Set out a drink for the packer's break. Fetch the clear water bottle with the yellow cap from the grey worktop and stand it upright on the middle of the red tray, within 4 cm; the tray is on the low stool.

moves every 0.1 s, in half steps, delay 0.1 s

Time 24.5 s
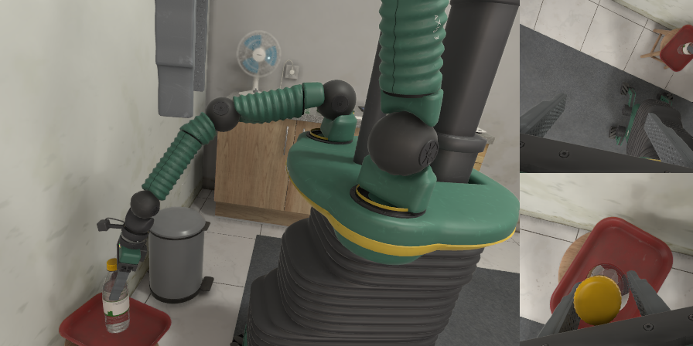C522 R416675438469595488464500593059e480556481 L484518328500600500492500600110e544465376

R503502501
hold
R501498502
hold
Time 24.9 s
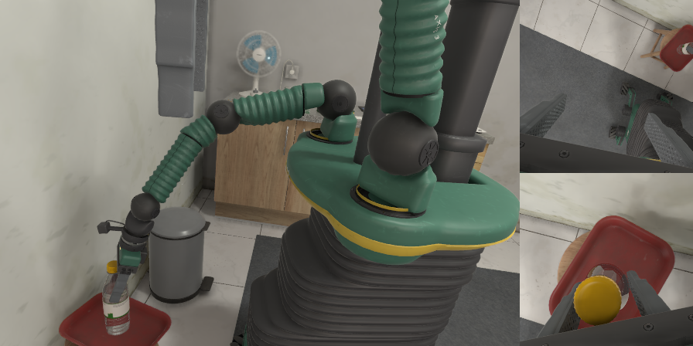C522 R416676438469594488464500593059e480557481 L484518328500600500492500600110e544465376

hold
R503502501
R503504501
hold
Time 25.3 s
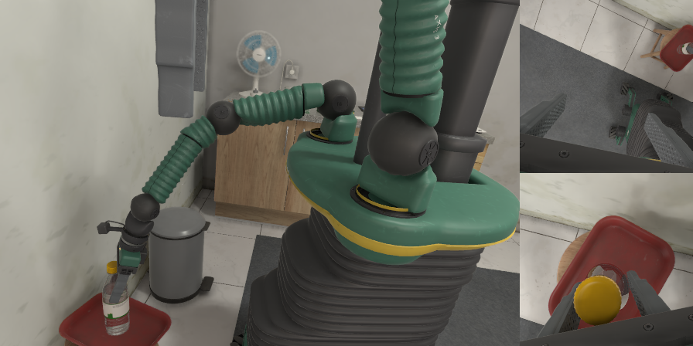C522 R416677438469594488464500593059e481558481 L484518328500600500492500600110e544465376

R501502502
hold
hold
R501504502500500500527
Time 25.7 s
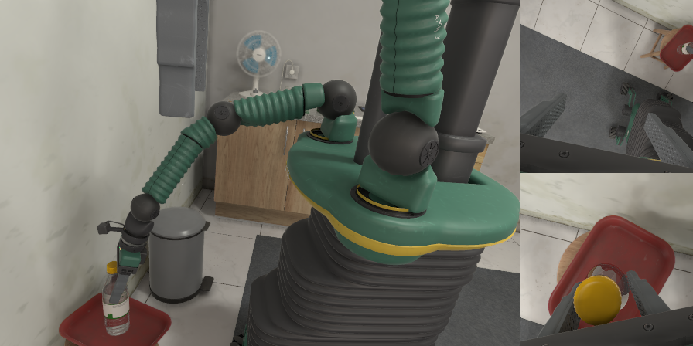C522 R416677438469594488464500593059e481558480 L484518328500600500492500600110e544465376

hold
hold
hold
R502494499
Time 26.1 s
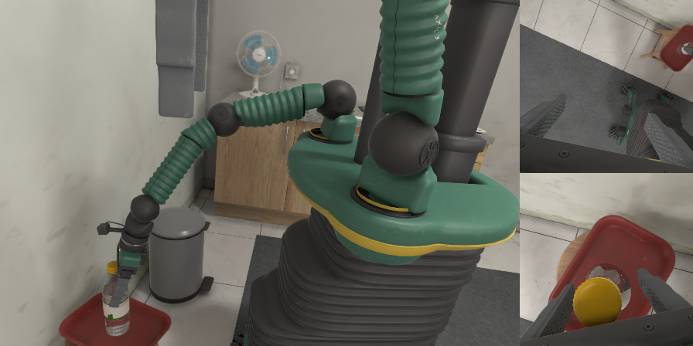C522 R415677438470595488464500593086e481559480 L484518328500600500492500600110e544465376

R502466499
R503434501
R509408505e485408526
R517394508e491396535 Le497506499
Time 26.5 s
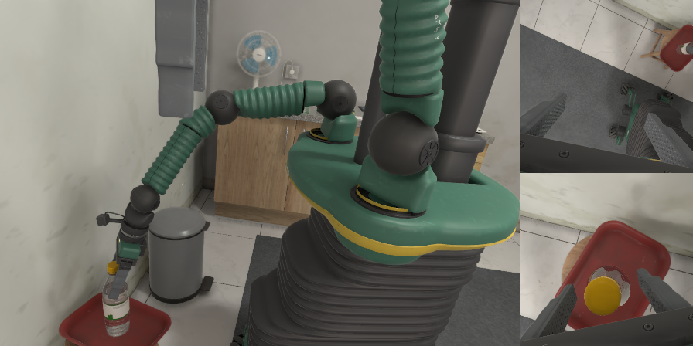C522 R416668438469594488464500593086e479551482 L484518328500600500492500600110e544465376

R524388509e501392537
R532392512e509394529
R534406513e514408527
R532426512
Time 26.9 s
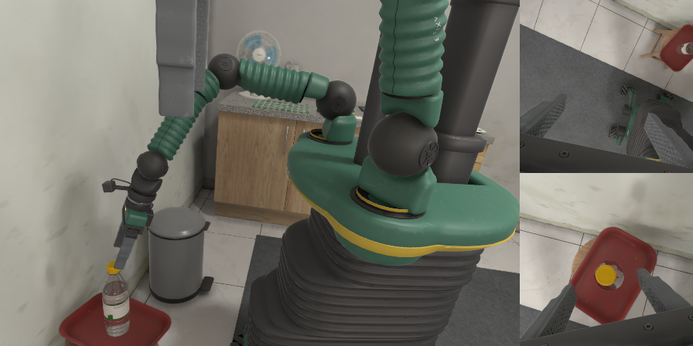C522 R421645440469594488464500593086e479528488 L484518328500600500492500600110e544466376

R521458508
hold
hold
hold
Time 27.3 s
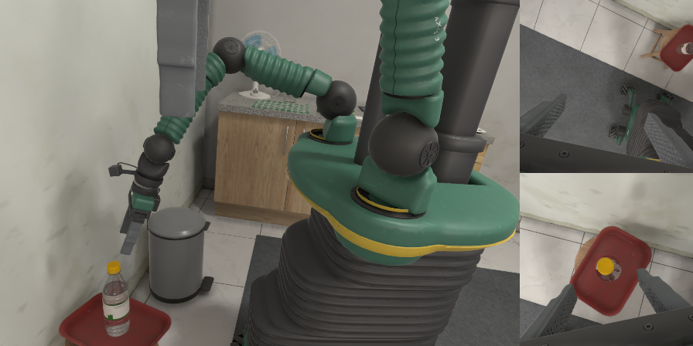C522 R424637441469594488464500593086e481518491 L484518328500600500492500600110e544466376

hold
hold
hold
hold
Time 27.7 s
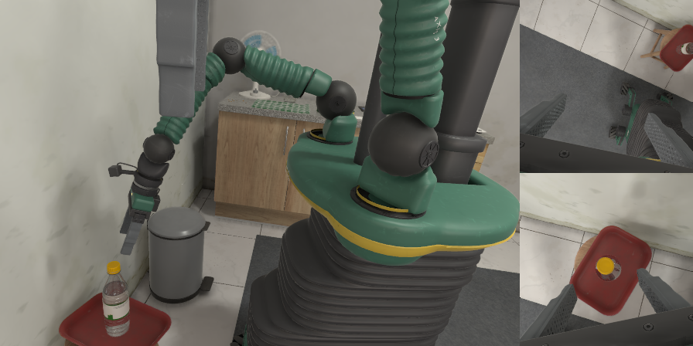C522 R424637441469594488464500593086e481518491 L484518328500600500492500600110e544466376

hold
hold
hold
hold
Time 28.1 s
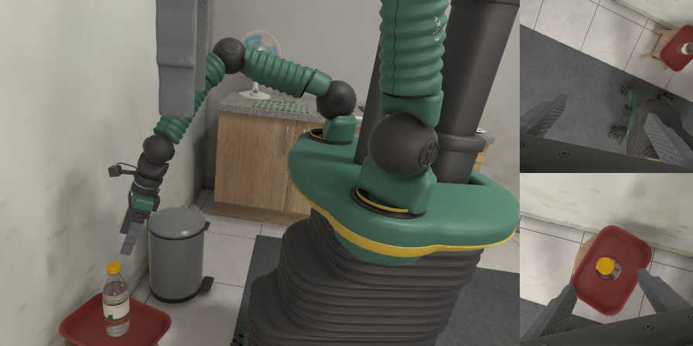C522 R424637441470595488464500593086e481518491 L484518328500600500492500600110e544466376

done
